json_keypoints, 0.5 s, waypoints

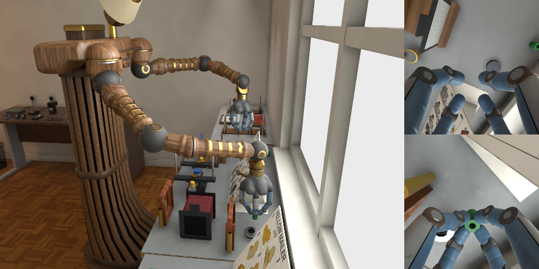R 776 -413 71, 0 0 -100, 100 0 0, 16, tips 0 -17 179, 19 0 179, 0 19 180, -17 0 179. L 698 217 238, 0 -1 -100, 33 95 -1, 38, tips 0 29 179, 29 0 179, 0 -29 179, -29 0 179. Base. Camera 728 -1551 835, -14 93 -34, 99 15 -2
{"right": {"points": [776.0, -413.1, 191.2, 758.0, -412.8, 71.2, 794.3, -412.8, 71.2], "thumb": [0.0, -16.9, 179.1], "index": [18.7, 0.2, 178.8], "middle": [0.2, 19.0, 179.6], "ring": [-17.5, 0.4, 179.0]}, "left": {"points": [698.3, 217.3, 357.5, 707.4, 244.0, 237.3, 688.5, 189.3, 237.7], "thumb": [0.0, 28.8, 179.0], "index": [28.7, -0.1, 178.5], "middle": [0.1, -28.7, 178.5], "ring": [-29.2, -0.1, 178.8]}, "base": [0.0, 0.0, 0.000]}

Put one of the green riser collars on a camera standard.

{"right": {"points": [718.7, -398.5, 279.3, 707.3, -391.8, 159.6, 729.1, -392.1, 159.4], "thumb": [0.0, -3.8, 171.8], "index": [0.5, 0.0, 168.5], "middle": [0.3, -1.5, 168.3], "ring": [-0.5, 0.4, 169.0]}, "left": {"points": [697.6, 216.8, 358.0, 706.8, 243.7, 237.8, 687.8, 188.5, 238.2], "thumb": [0.0, 29.1, 179.4], "index": [29.0, -0.1, 178.7], "middle": [0.1, -29.1, 178.7], "ring": [-29.2, 0.0, 178.7]}, "base": [0.0, -0.1, 0.000]}
